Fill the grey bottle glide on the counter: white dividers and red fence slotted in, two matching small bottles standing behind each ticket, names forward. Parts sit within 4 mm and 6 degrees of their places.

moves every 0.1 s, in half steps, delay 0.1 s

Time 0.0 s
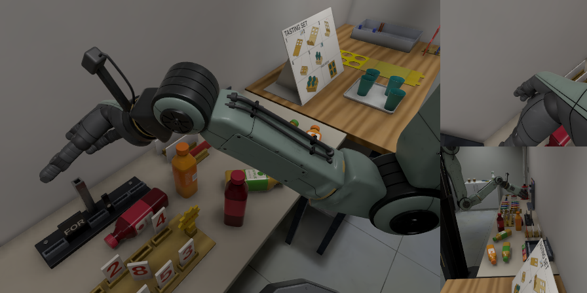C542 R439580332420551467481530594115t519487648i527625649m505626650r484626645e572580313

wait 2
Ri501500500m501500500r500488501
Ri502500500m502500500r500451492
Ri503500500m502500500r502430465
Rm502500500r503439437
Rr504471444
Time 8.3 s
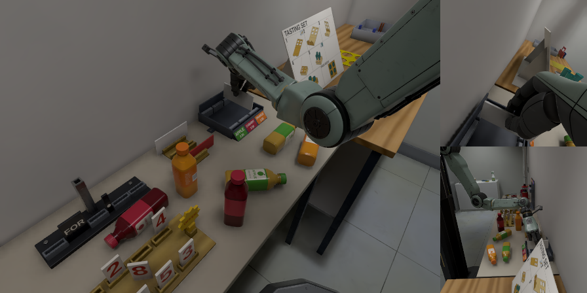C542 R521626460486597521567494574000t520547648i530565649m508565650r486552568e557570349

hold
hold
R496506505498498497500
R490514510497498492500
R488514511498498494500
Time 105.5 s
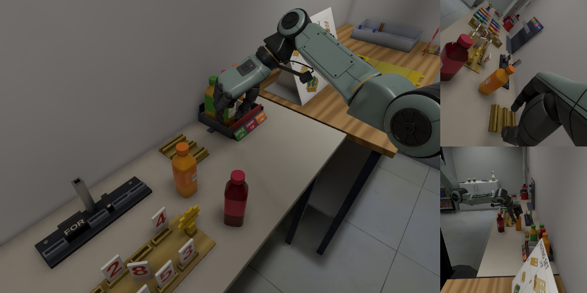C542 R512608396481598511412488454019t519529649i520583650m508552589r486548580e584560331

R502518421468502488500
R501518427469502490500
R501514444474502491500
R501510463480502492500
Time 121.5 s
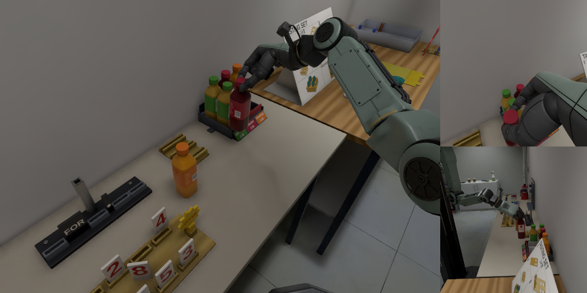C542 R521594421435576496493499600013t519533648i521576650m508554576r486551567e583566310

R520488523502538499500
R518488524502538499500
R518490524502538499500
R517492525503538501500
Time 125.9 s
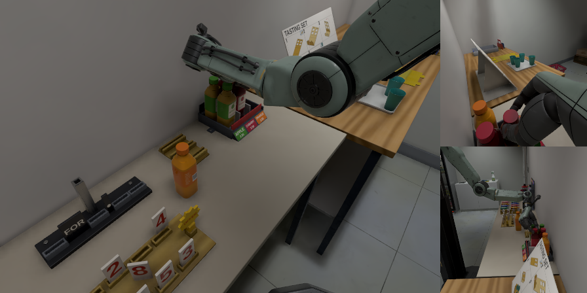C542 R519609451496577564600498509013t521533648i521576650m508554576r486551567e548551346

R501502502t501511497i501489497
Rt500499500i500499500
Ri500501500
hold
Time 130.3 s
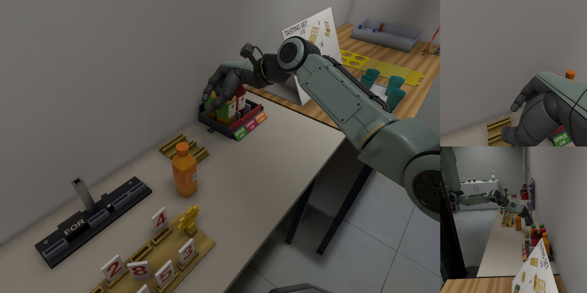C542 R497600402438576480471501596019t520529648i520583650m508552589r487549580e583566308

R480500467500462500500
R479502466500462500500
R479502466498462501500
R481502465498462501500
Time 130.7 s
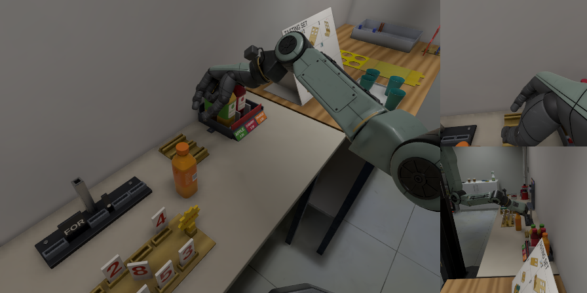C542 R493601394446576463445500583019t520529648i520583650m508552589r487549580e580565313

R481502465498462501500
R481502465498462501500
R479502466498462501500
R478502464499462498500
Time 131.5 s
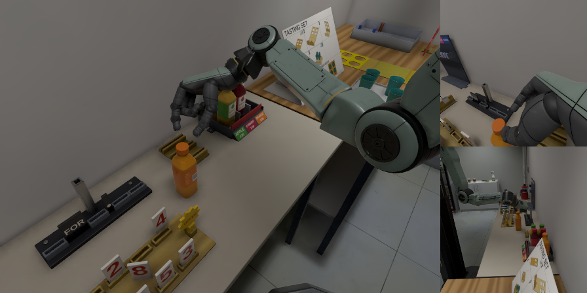C542 R485602376476574438407500536019t520529648i520583650m508552589r487549580e570562330

R486514476500472500500
R493514486498480501500
hold
R500500500
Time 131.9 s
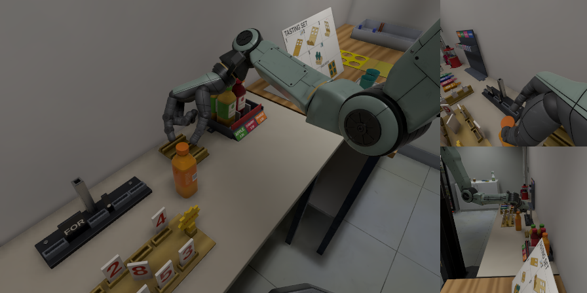C542 R483604372486574434402500521019t520529648i520583650m508552589r487549580e567561334

hold
hold
R498516494502500499500t499497500i499503499
R495530489
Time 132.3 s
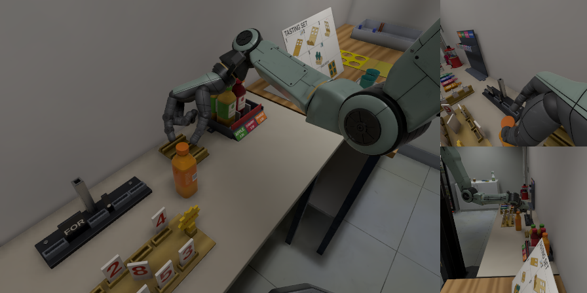C542 R483604372486574434402500521019t520529648i520583650m508552589r487549580e567561334

R497532488i499503500
R499524491t500499500
R500514493
R501504497
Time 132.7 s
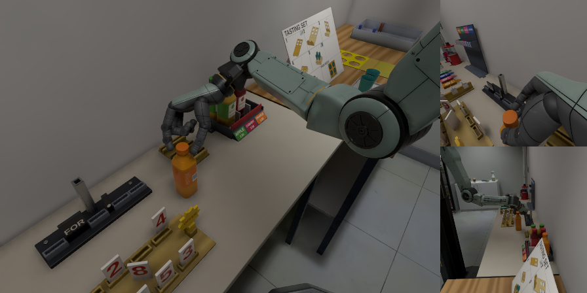C542 R482611370486574435402500521024t519526648i519587650m508552589r487549580e567561333

hold
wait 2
Rt500501500i500497500
Rt500505500i501494500
Rt500508500i501491500
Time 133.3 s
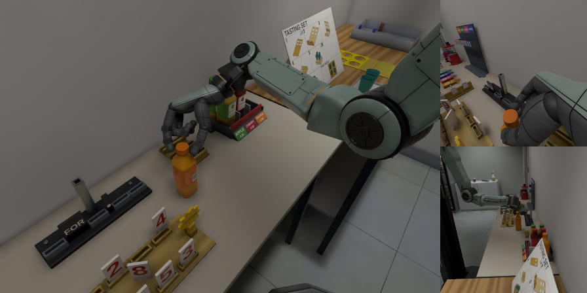C542 R482611370486574435402500521023t519527648i519585650m508552589r487549580e567561333

Rt500511500i501494500
Ri500494500
Rt500499500i500498500
Rt500506498i501489497m500500499r500500499
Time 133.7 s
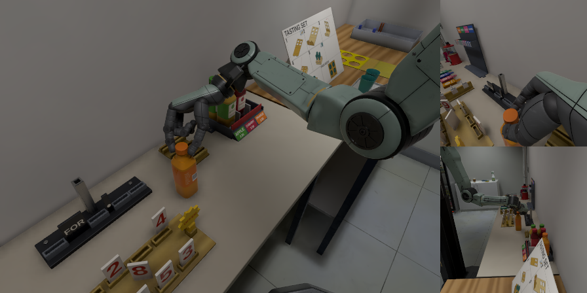C542 R482611370486575435402500521013t520534649i520580651m508552589r487549580e567561333

Rt501515495i503481494m500500496r500500496
Rt502523493i504478492
R498488501m500500496r500500496
R501474502500502500500t503523493i504478493m500500496r500500497
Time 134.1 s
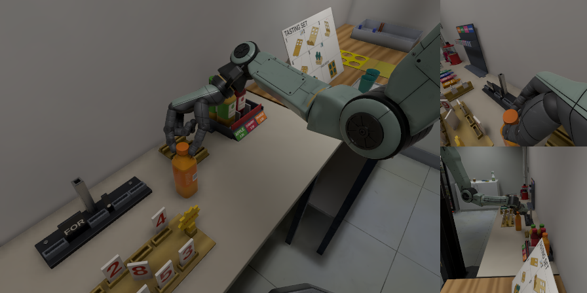C542 R482610370486575435402501521012t518533648i521576650m508552585r487549576e567561333

R507464507501514502500m500500496r500500497
R517460515501528502500m500500496r500501497
R527466523500534500500
R532472529500536500500m500500496r500501497
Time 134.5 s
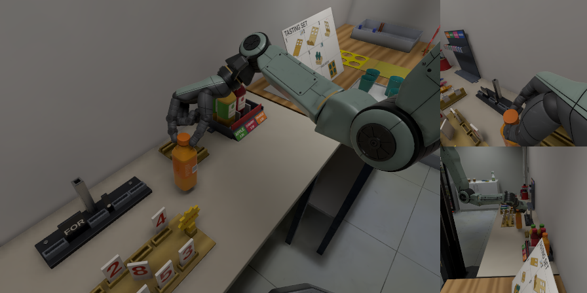C542 R484604372477575438406500535012t518534648i522577650m508553581r487549572e570563328

R532478534500538500500
R533482535500538500500t505522494m500500497r500501497
R535484534501536502500m500501498
R535482534501536502500
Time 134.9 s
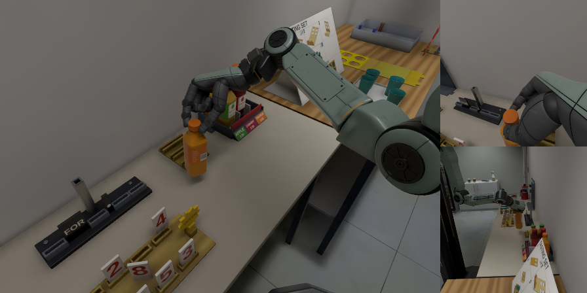C542 R491600380460575447420500560012t518533648i522577650m508553577r487550569e577565319

R536482536500536500500t506522493m500501499r500501499
R536482536500536500500
R535484537500536500500
R535484537502536499500
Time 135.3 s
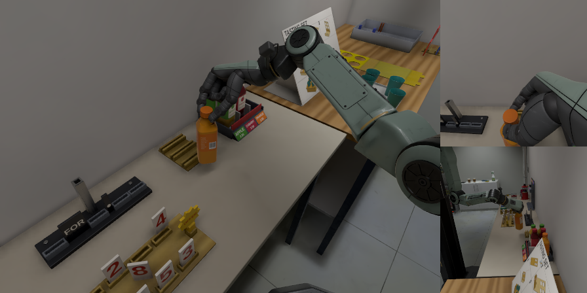C542 R498596389447575460439499580012t519534648i522577650m508554576r486551568e582566311

R533484535502536499500
R533484535502538499500
R532484536502538499500
R531484535501536502500
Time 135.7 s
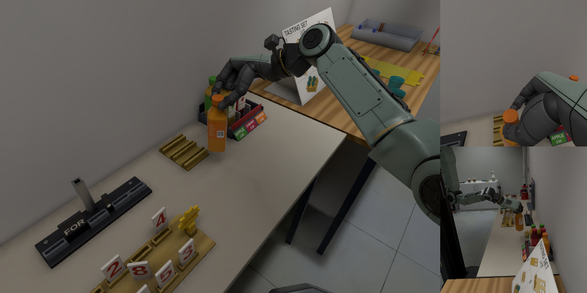C542 R506593399438575479467499595012t519534648i522577650m508554576r486552568e585566303

R529486536501536502500
R529488536502538499500
R526488535502538499500
R526488535502536499500
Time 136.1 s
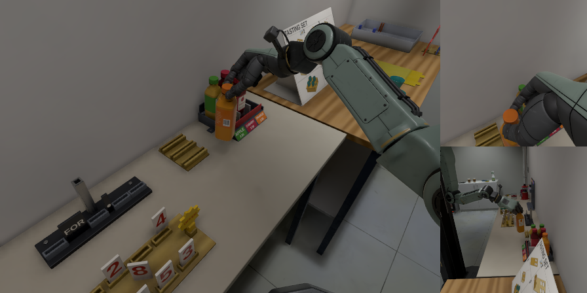C542 R511591406434575495492499600012t519534648i522577650m508554576r486552568e586565300

R526488535500536500500
R526488535500538500500
R526490535502538499500
R526488538503538501500
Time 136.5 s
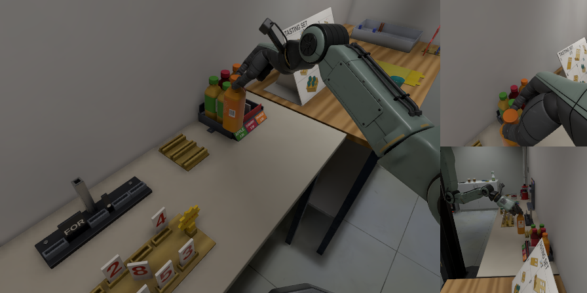C542 R517589415435575514520499598012t520534648i522577650m508554576r486552568e587565300

R527488540502538499500
R527488540502536499500
R530490540502536499500t506522494
R532490541501538497500
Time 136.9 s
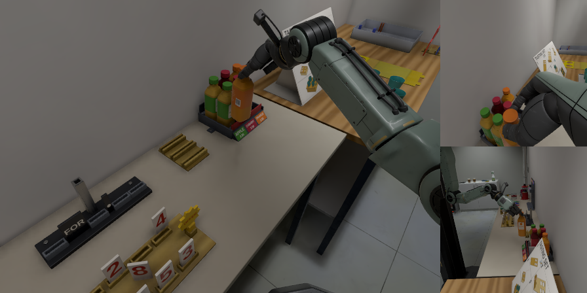C542 R524587425442575532546498589012t520534648i522577650m508554576r486552568e586566303

R534490543501538497500
R533490545502538499500
R533490545503538498500
R530490545502538496500
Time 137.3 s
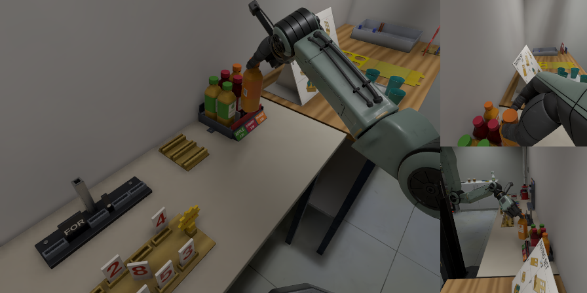C542 R531585435454575548569497572013t521533648i522577650m508554576r486552568e582566310

R525494544501538497500
R522496543502536499500
R515496540502536499500
R510498539501538502500
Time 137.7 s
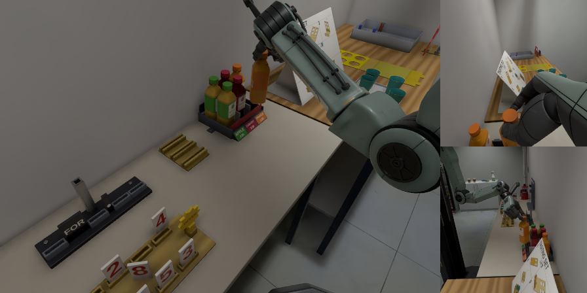C542 R538585446470575559586495550013t521533648i522577650m508554576r486552568e575565320

R503502537501538502500
R496506534501538502500
R488508532499536503500
R484508530498536504500t503522493
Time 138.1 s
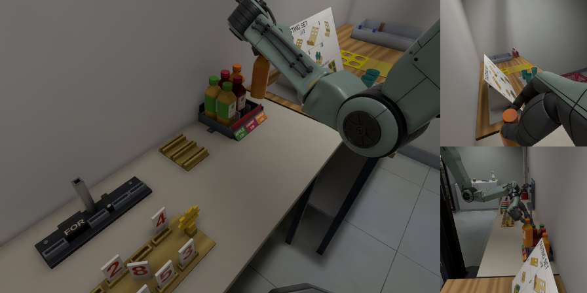C542 R538586455489574567598496520013t522533648i522577650m508554576r486552568e563559337

R482510527498536504500
R481512525499536503500
R483510518499532503500
R485508513499528503500
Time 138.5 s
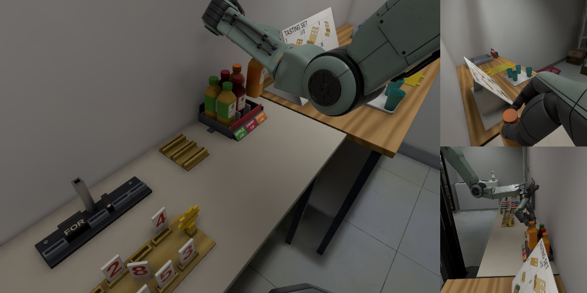C542 R535590461505574567600499494013t521534648i522577650m508554576r486552568e551550351

R490506507499520503500
R496502501498512501500
hold
hold
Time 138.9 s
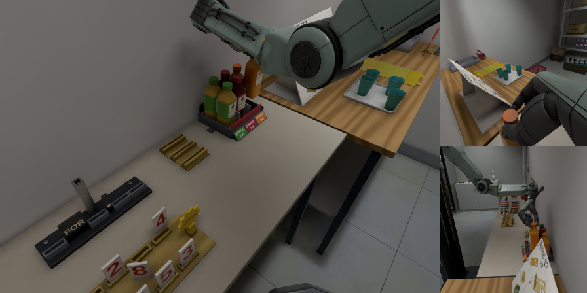C542 R534591462512574566599499483013t521534648i522577650m508554576r486552568e547545357

hold
hold
R497500499500502500500
R493500500
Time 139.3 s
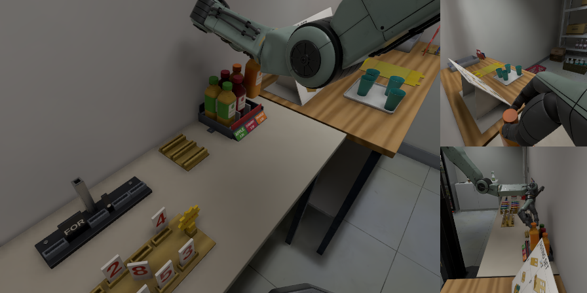C542 R533591462512574566598499483013t521534648i522577650m508554576r486552568e546545357

R487502499500502500500
R486506497499502498500
R489512498501502497500
R490518500499502498500
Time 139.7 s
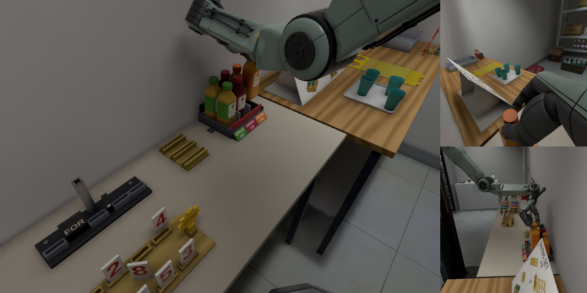C542 R531593462514574565598498481013t521534648i522577650m508554576r486552568e544543359

R490530500
R487536499
R492542498
R496540501
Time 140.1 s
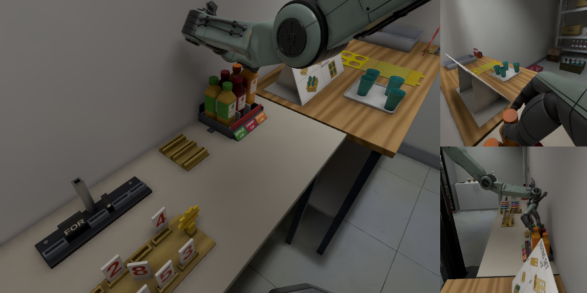C542 R529602462515575565598498480013t521534648i522577650m508554576r486552568e540537363

R499534498499500498500
R498524501495500496500
R497516502495500496500
R498508501495500496500
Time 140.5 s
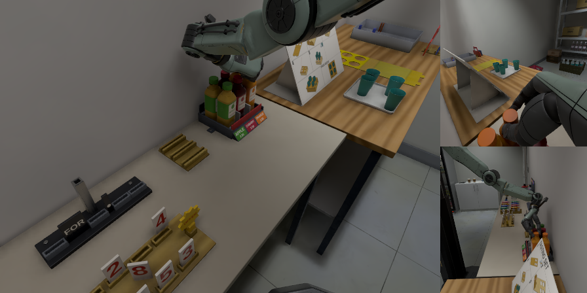C542 R529608462516575564598495481013t521534648i522577650m508554576r486552568e536532367

Re475444534
R501498497497500499500
hold
hold
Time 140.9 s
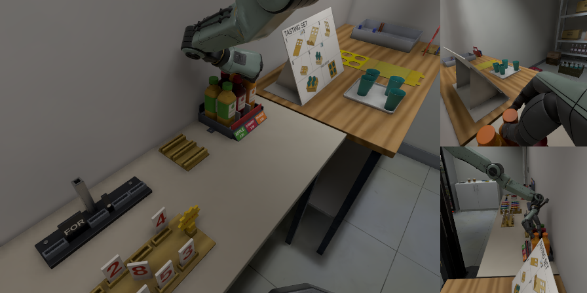C542 R529609462518576562598493481013t521534648i522577650m508554576r486552568e531521373

hold
hold
R500502500t502519495i502480494
Rt501508498i501492498
Rt500499500i501500500
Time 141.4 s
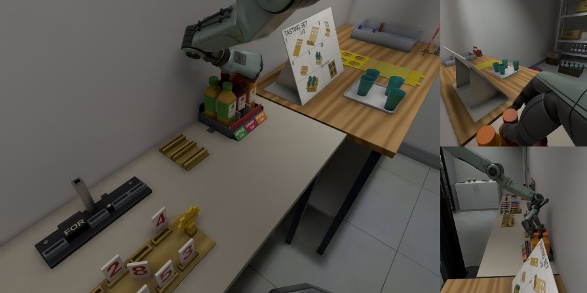C542 R529609462517576562598493481013t521534648i521577650m508554576r486552568e531521373

Ri501500500
Rt500499500i500500499
Rt500499500i499500500
Rt500498500i499502500
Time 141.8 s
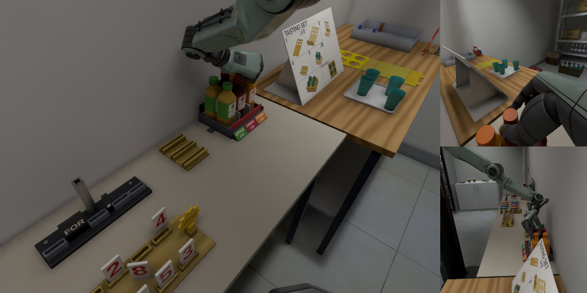C542 R529609462517577562598494481016t521532648i522580650m508554576r486552568e531522373

Rt500496500i500503500
Rt500497500i500503499
Rt500499500
hold
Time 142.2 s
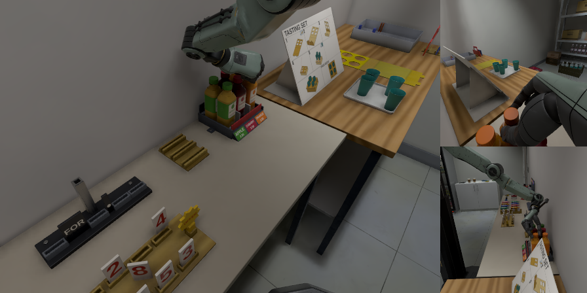C542 R529609462517577562598494481021t521529648i521583650m508554576r486552568e532522373

Ri500499500
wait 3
R498494504e511520488
R499486503e521546474
R500484500
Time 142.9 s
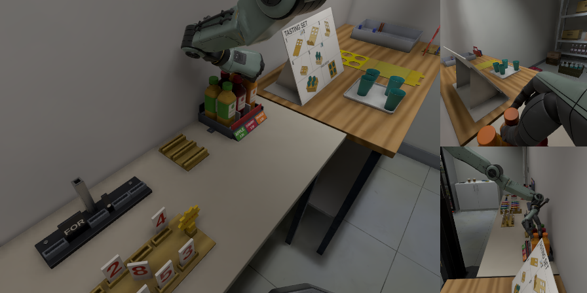C542 R529608463517577562598493481020t521529648i521584650m508554576r486552568e532523372

R501482497
R504476495i500498500
R509472492
R512468492i500501500m500499504r500499503
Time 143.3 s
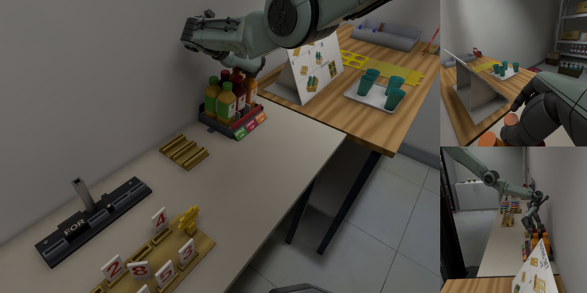C542 R529604462517577562598494481020t521529648i521582650m508554576r486552568e537533366

R517466489t499500500i499501500m500499507r500498507
R524464482m500500507r500497508
R528462477t498500500m499500507r500498508
R531458474m500500503
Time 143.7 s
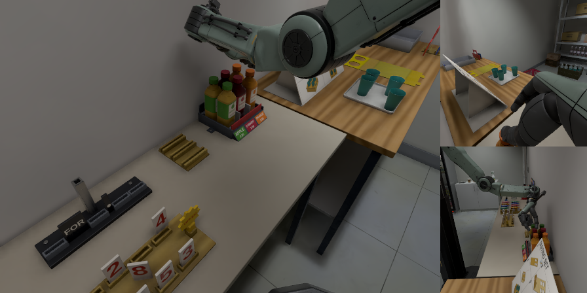C542 R534595458517577562598494481020t520529648i520583650m508553584r487548576e545544357

R536452471m500500503r500500503
R537454473m500500503
R529464478r500500501
R517476486m500500503
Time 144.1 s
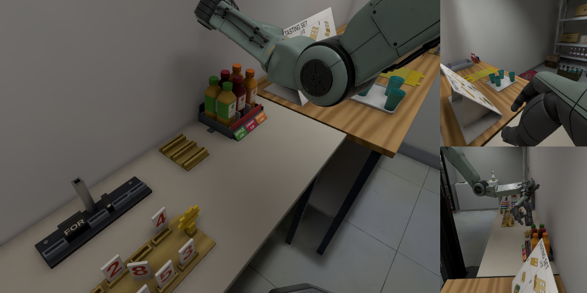C542 R540586452517577562598494481020t519529648i520583650m508553587r487548579e551550351

R508490494m500500502
hold
hold
hold
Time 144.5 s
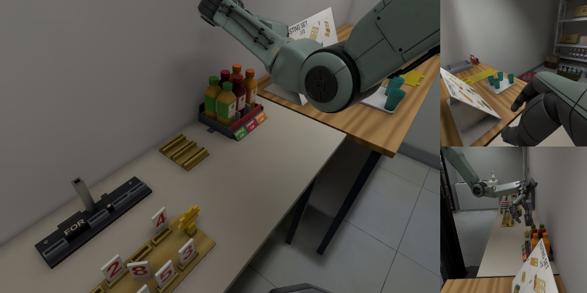C542 R542584451517577562598494481019t519529648i520583650m508552589r487548579e552551349

hold
hold
hold
hold
hold
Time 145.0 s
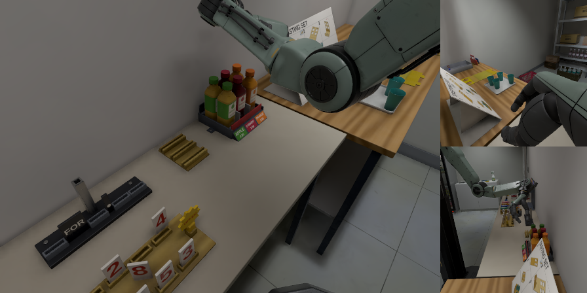C542 R542584451517577562598493481019t519529648i520583650m508552589r487548579e552551349

hold
hold
hold
hold
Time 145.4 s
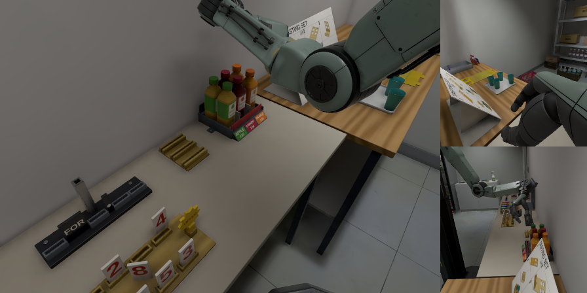C542 R542584451517577562598493481019t519529648i520583650m508552589r487548579e552551349

done
